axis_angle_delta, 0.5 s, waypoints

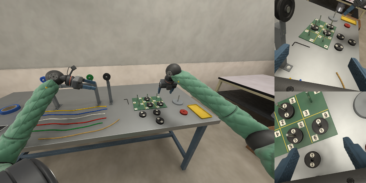R 810 122 174, 37 18 -91, 44 -90 0, 82. L 546 576 251, 68 -62 -38, -66 -75 4, 110. Camera 143 45 510, 80 38 -46, 43 -90 0

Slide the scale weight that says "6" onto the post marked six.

right position: -3.0 -1.4 0.8; rotation: -0.10 0.99 -0.05 0.4
left position: 0.0 0.0 0.0
